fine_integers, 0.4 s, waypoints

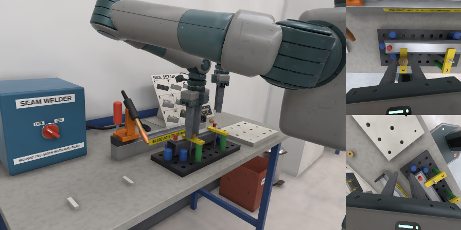R 531 -228 157, 0 0 -100, -70 71 0, 38. L 453 43 119, 0 0 -100, 15 -99 0, 39. Base. Camera -98 726 444, 67 -69 -28, -71 -71 6
53125,-22767,15723,-11930,29059,-30,3837,45343,4349,11936,31312,2356,2,3916,0,0,0

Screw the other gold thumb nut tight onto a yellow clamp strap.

53114,-22726,15745,-11842,29059,47,3837,45340,4375,11912,27656,14938,23,3916,49,-93,9
